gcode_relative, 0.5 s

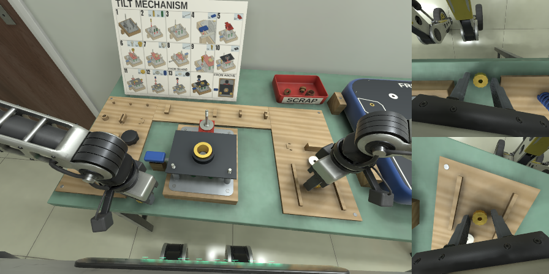R 295 -281 16, 0 0 -100, -44 90 0, 44. L 247 169 9, 0 0 -100, 30 95 0, 44. Base. Head 2 55. Camera 112 2 466, 57 2 -82, 3 -100 0

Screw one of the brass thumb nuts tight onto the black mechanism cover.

T1 G91 G1 X0.1 Y-0.1 Z-0.8 A0.0 B0.0 C0.0 S0.0
T2 G91 G1 X-0.3 Y0.0 Z-0.9 A0.0 B0.0 C0.0 S0.0
